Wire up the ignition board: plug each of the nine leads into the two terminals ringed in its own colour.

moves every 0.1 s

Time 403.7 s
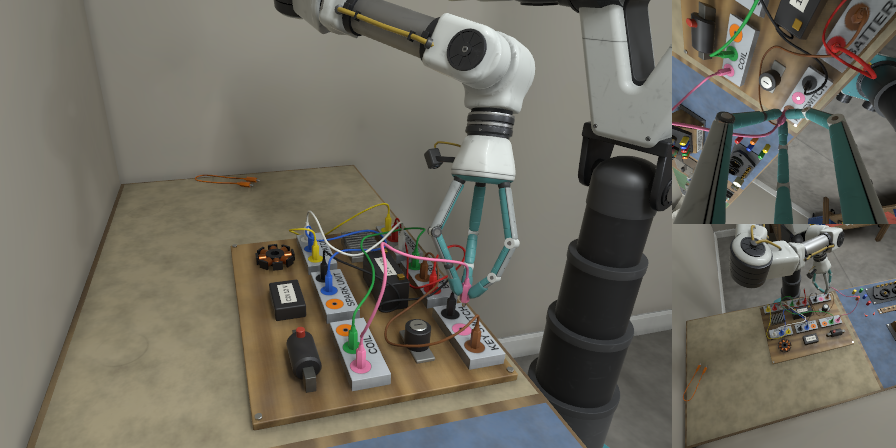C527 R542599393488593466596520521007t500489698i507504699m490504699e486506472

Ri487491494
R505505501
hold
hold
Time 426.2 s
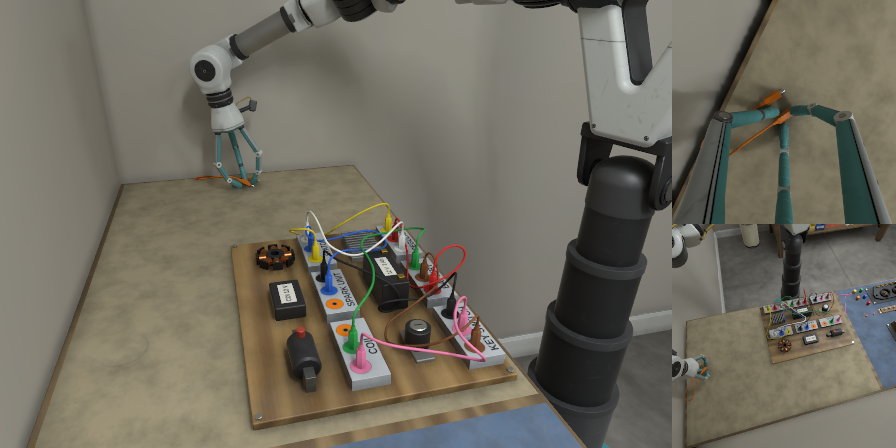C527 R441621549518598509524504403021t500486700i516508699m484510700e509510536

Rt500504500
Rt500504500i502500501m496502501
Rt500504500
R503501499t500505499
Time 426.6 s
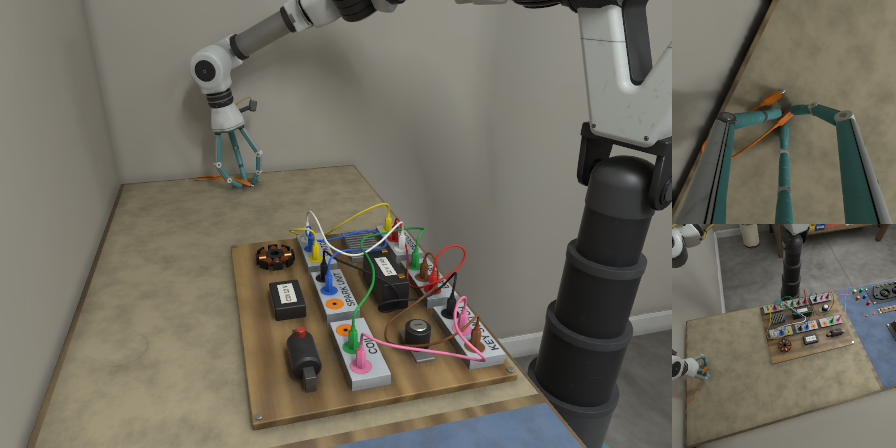C527 R441621549518598509524504403020t500489700i517508699m484510699e509510536

Rm495502502
Rt500501499i498501500m500500501
Rt500499500
Rt500498500i499500500
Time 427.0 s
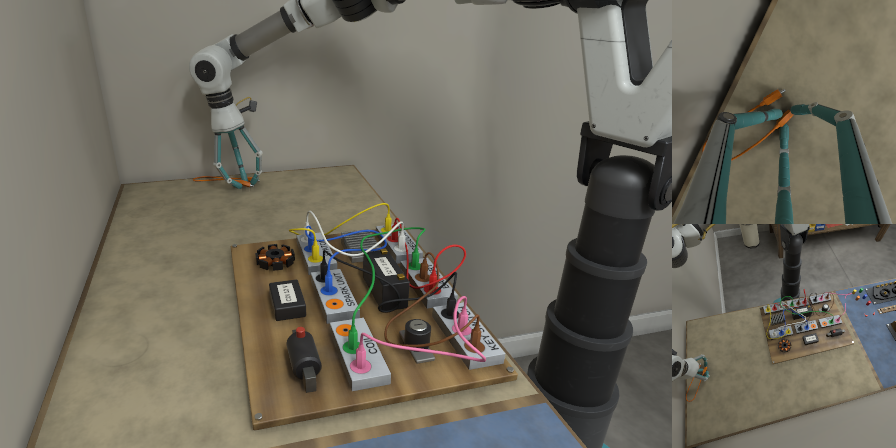C527 R440621548518598509524504403019t500490699i517509699m485509699e509510536

R503499500t500497500m499501501
R504498500t500498500
R504497500t500500501
Rt500501500i500501500m500500501
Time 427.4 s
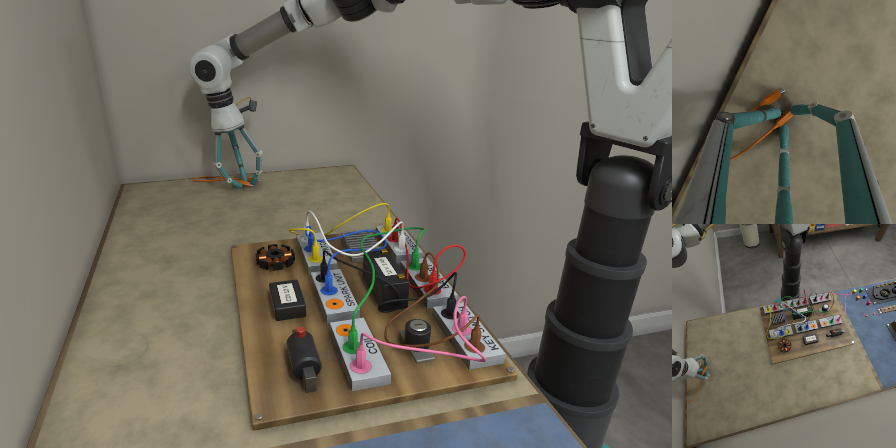C527 R441621549518598509524504403020t500488700i517508699m484509700e509510536

hold
hold
Rm504498500
hold
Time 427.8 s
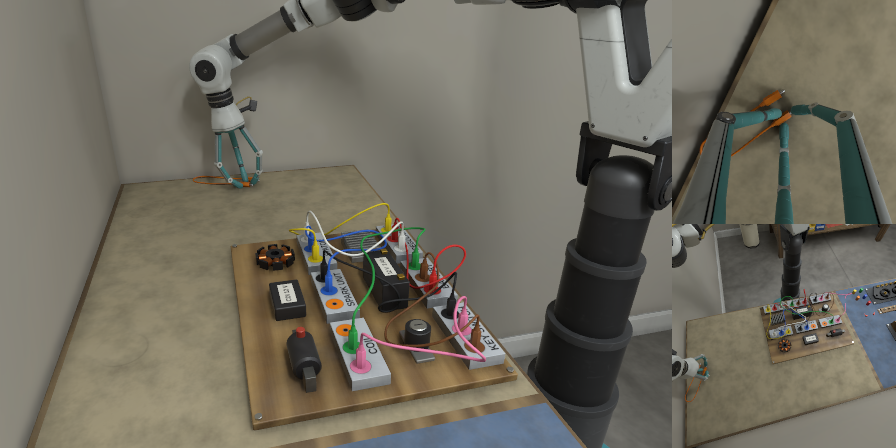C527 R441621549518598509524505403019t500489699i517509700m486508700e510509536

hold
Rm504497499
Rm505497499
Rm505496499
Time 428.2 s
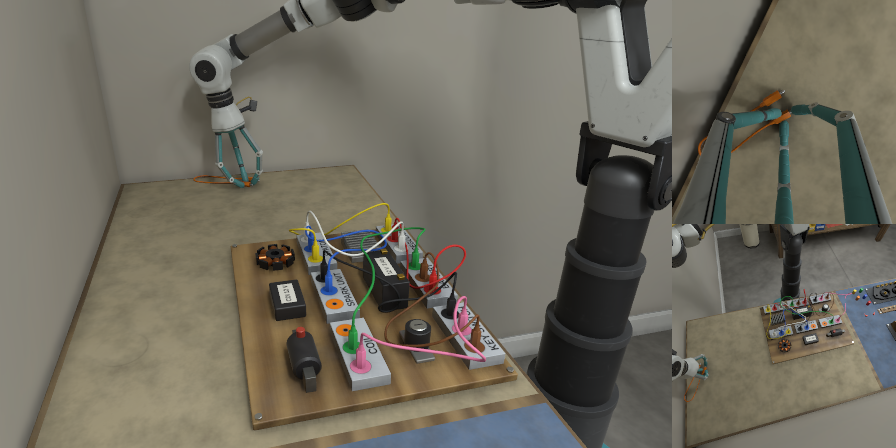C527 R441621549518598509524505403016t500488699i517509700m489506700e510509536

Rt500501500m505496499
Rt500502500
Rt500503500i500501500m505496498
Rt500504500m504496498
Rm503497498
Rt500504499m502497498
hold
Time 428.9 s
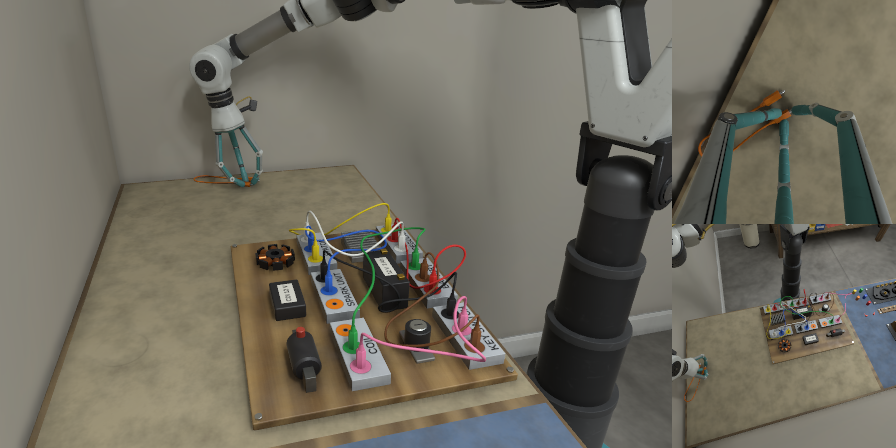C527 R441621549518598509524505403015t500489700i517510700m491505699e510509536

hold
hold
R502493499
R502488499
R500482499
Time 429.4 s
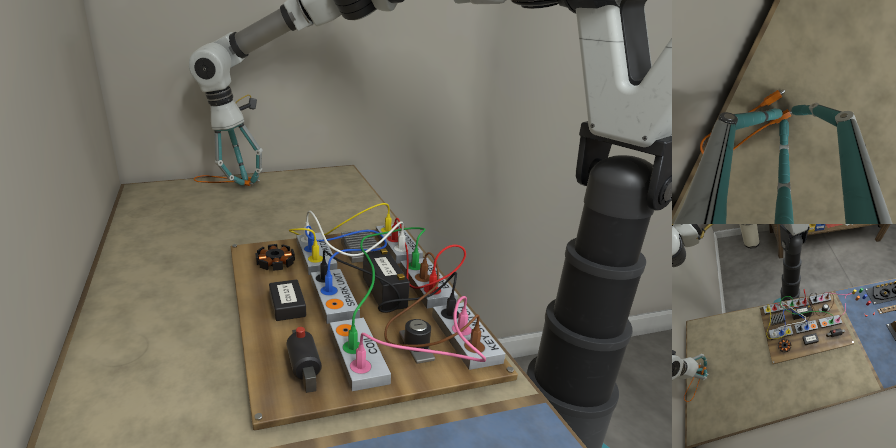C527 R441619549518598509524505403014t500490700i517510700m491505699e510509537

R500479500t500498499m499500501
R500483500
Rm500499501
Rm501500500
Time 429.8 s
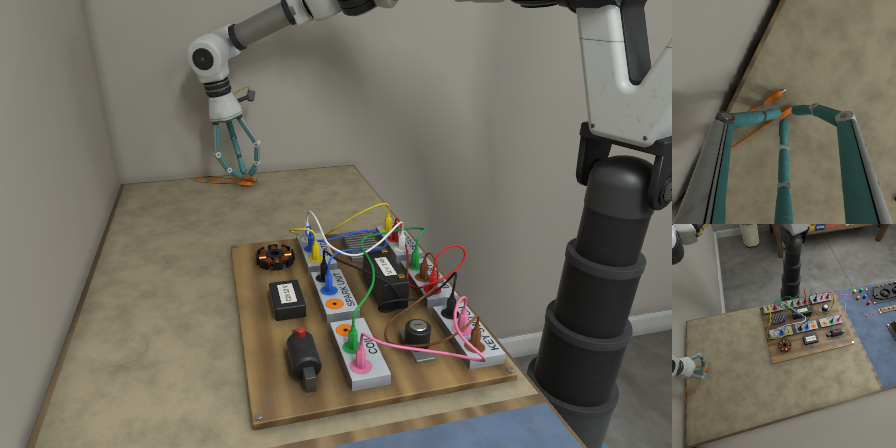C527 R440615549518598509524505403016t500488699i517510700m490505700e510507538

Rt500501500
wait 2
Ri497498501m499500500
hold
Ri496498500
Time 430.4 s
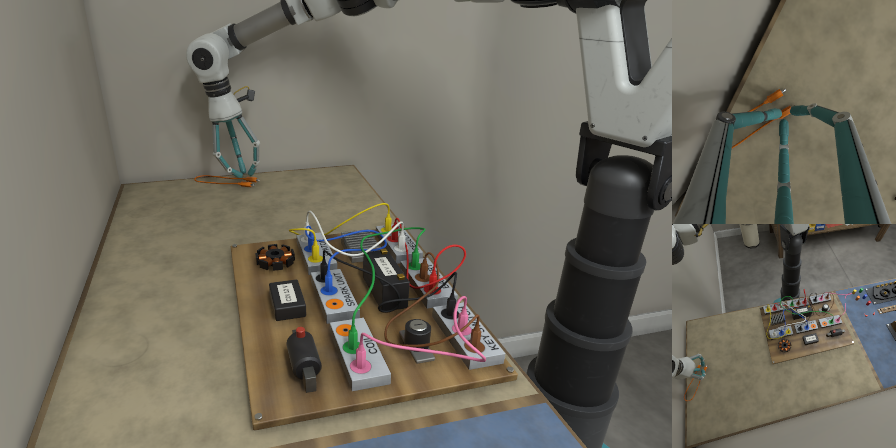C527 R440615549518598509524505403013t500489699i515509700m490505700e510507538

Ri495497499
Ri495497499
hold
hold
hold
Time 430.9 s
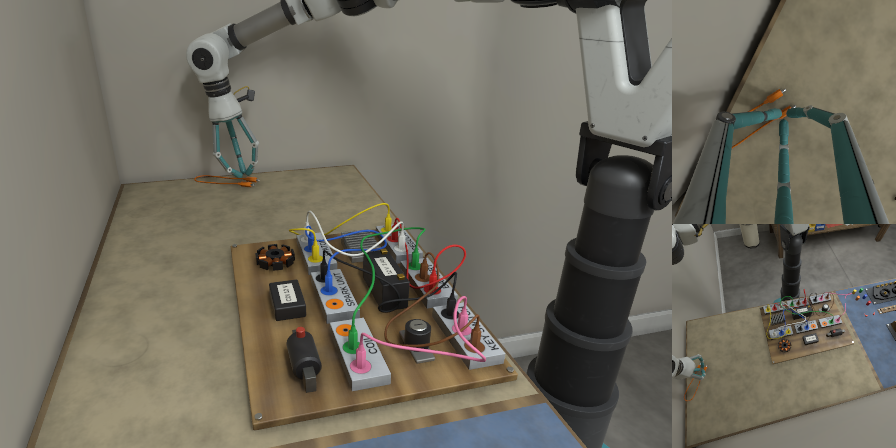C527 R440615549518598509524505403009t500489699i510506699m490505700e510507538

hold
R501493500t500504501i496498500m505498500
R499488500
R496483501t500504500i496498500m505497500
R495482501t500505500i496498500m504497500
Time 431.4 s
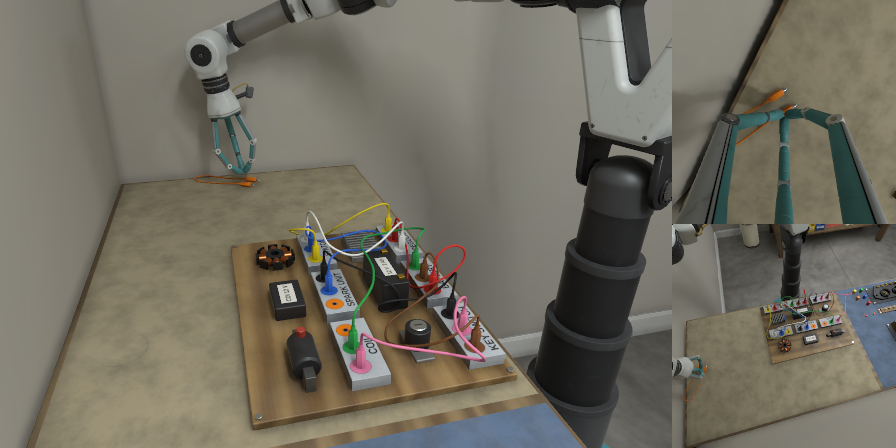C527 R439612549518598509524505403001t500493700i506504699m494504700e510507537

R497486500t500502499i499499499m502499499
Rt500508497i492495496m509495496
Rt500506498i493496498m507496497
Ri494496498
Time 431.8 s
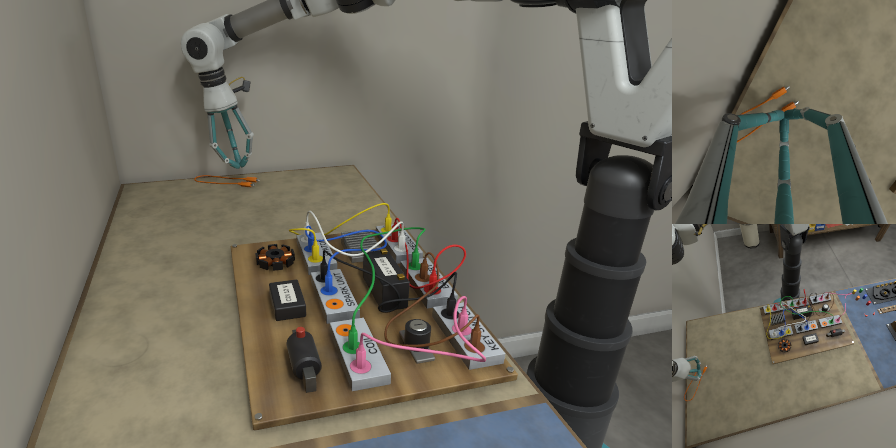C527 R437609550518598509524505403000t500495700i505503700m495503700e510506537

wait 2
Rt500496499i505503499m495502499
hold
Rt500496499i506503500m495502499
Rt500494500i507504501m494504500
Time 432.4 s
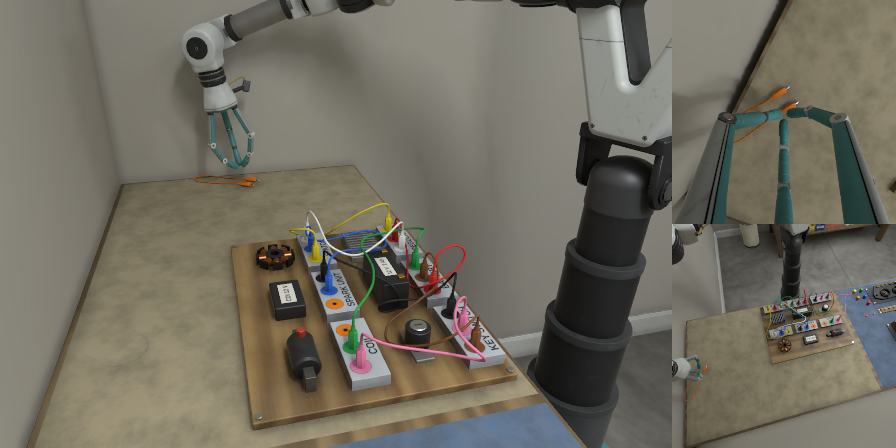C527 R437609550518598509524505403009t500491699i511506699m490505699e510506537

Rt500493500m493504500
Rt500493500m493504500
Rt500492501m494504501
Rt500493501
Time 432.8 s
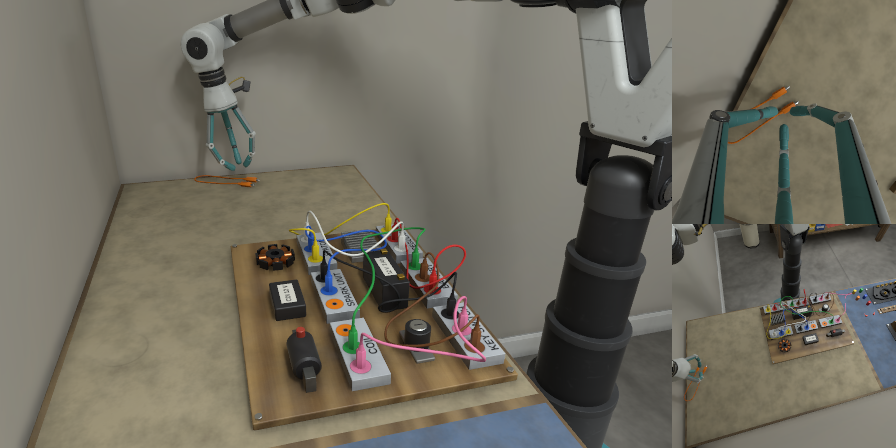C527 R437609550518598509524505403025t500481699i515509700m482510699e510506537

hold
Rm499500500
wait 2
R506502498
R508506496
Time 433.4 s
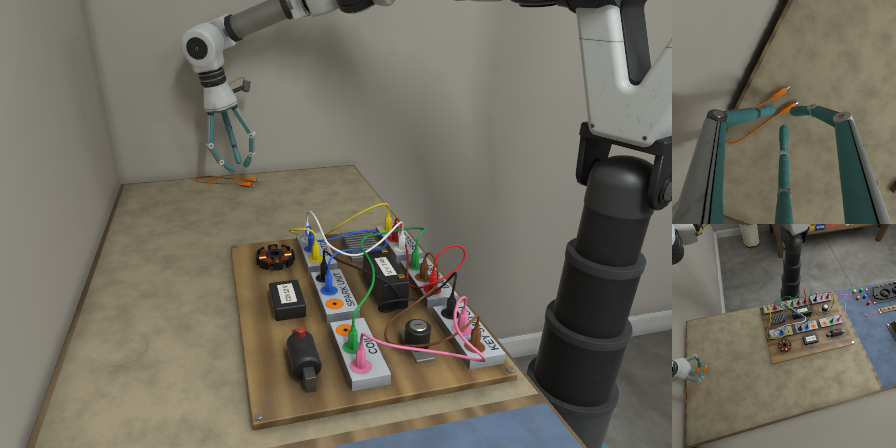C527 R438610549518598509524505403028t500478700i515509700m481511700e510506537

R508506497
R506503497
R504500498500499500500
hold
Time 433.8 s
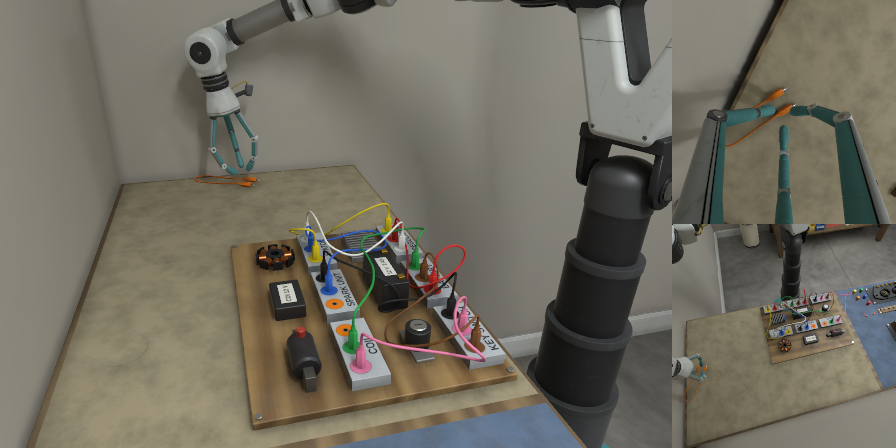C527 R439612549518598509524505403028t500478700i515509700m481511700e510506538

hold
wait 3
R502498500
hold
hold
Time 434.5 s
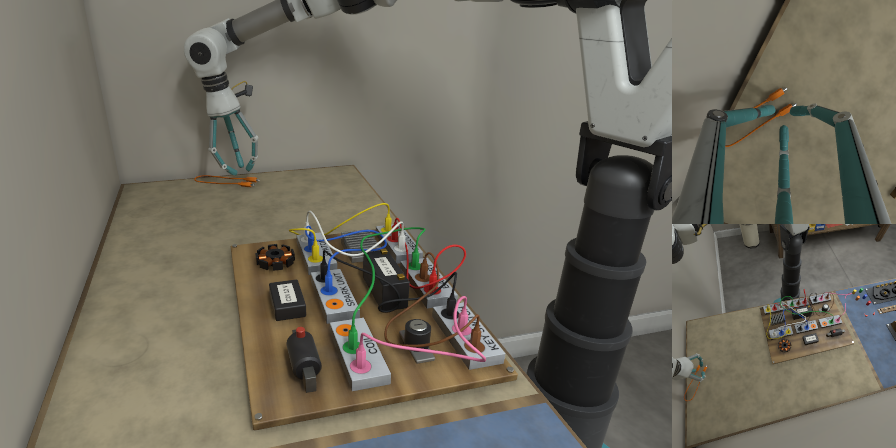C527 R439612549518598509525505403028t500478700i515509700m481511700e510506538

hold
R504507499
R505516499500499500500
R505521499
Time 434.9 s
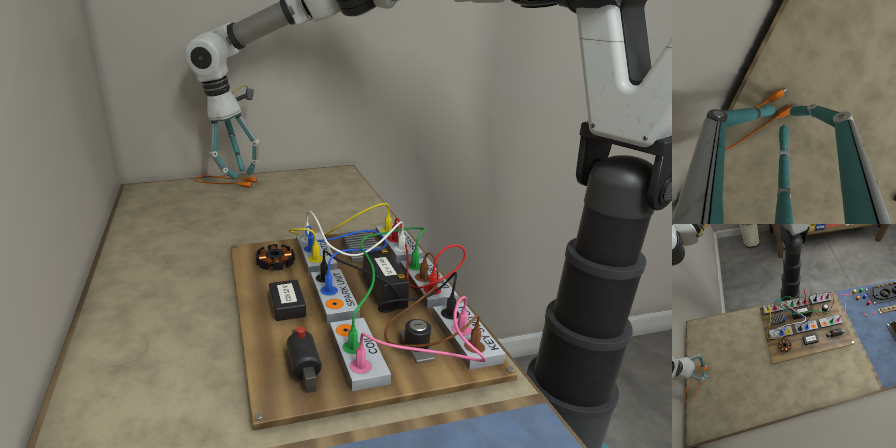C527 R439615549518598509525505403028t500478700i515509700m481511700e510507537

R504520499e492511488
R504513499
R503507499
R504503498500500501500
